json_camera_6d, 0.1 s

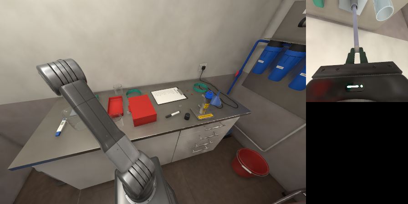R -645 -159 785, -49 18 85, -74 43 -52, 14. Base. Camera 610, 0 -77 -64
{"arm": {"position": [-0.645, -0.159, 0.785], "rotation": [0.460, 0.885, 0.072, -0.742, 0.428, -0.516], "gripper": 0.014}, "base": [0.000, 0.000, 0.000]}

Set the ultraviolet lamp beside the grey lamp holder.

{"arm": {"position": [-0.644, -0.151, 0.791], "rotation": [0.460, 0.885, 0.071, -0.742, 0.428, -0.516], "gripper": 0.011}, "base": [0.000, 0.000, 0.000]}
